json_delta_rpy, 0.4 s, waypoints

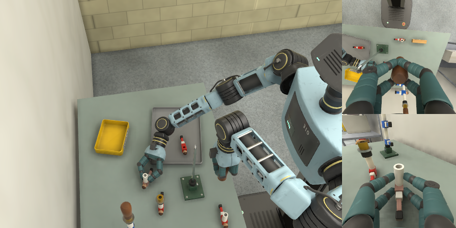R 604 -124 44, 47 82 -34, 87 -50 -1, 13, tips 18 -15 131, 19 15 130, -19 15 131, -19 -15 131. L 379 73 395, 0 0 -100, -7 100 0, 0, tips 21 3 127, 19 -8 130, -19 -5 128, -19 6 129. Base. Camera 615 596 1403, -9 -60 -80, -99 17 -1

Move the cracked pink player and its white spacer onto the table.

{"right": {"position": {"x": -0.4, "y": 0.6, "z": -13.2}, "rotation": {"roll": -0.4, "pitch": 0.1, "yaw": -0.2}, "grip": 0.00, "thumb": {"thumb_x": 0.0, "thumb_y": 7.9, "thumb_z": -2.9}, "index": {"index_x": 0.0, "index_y": -11.7, "index_z": -4.8}, "middle": {"middle_x": 0.0, "middle_y": -14.1, "middle_z": -6.2}, "ring": {"ring_x": 0.0, "ring_y": 14.2, "ring_z": -6.2}}, "left": {"position": {"x": -0.1, "y": -0.1, "z": 0.2}, "thumb": {"thumb_x": -3.1, "thumb_y": -21.6, "thumb_z": -14.7}, "index": {"index_x": 0.0, "index_y": 38.9, "index_z": -32.9}, "middle": {"middle_x": 0.0, "middle_y": 35.2, "middle_z": -30.8}, "ring": {"ring_x": 0.0, "ring_y": -36.7, "ring_z": -31.7}}, "base": {"forward": 0.0, "left": 0.1, "turn_left": 0.0}}
